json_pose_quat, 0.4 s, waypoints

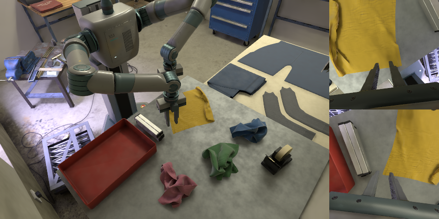R 651 -122 71, 0 0 -100, 39 92 -1, 32. L 486 40 66, 1 0 -100, -44 -90 0, 32. Base. Camera 1134 -585 887, -51 45 -73, 70 71 -5
{"right": {"position": [0.651, -0.122, 0.071], "rotation": [0.001, -0.201, -0.980, 0.003], "gripper": 0.032}, "left": {"position": [0.486, 0.040, 0.066], "rotation": [0.000, 0.974, -0.225, 0.003], "gripper": 0.032}, "base": [0.000, 0.000, 0.000]}

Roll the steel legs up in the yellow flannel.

{"right": {"position": [0.663, -0.105, 0.032], "rotation": [-0.002, -0.234, -0.972, -0.002]}, "left": {"position": [0.452, 0.005, 0.036], "rotation": [0.001, 0.973, -0.233, 0.001]}}
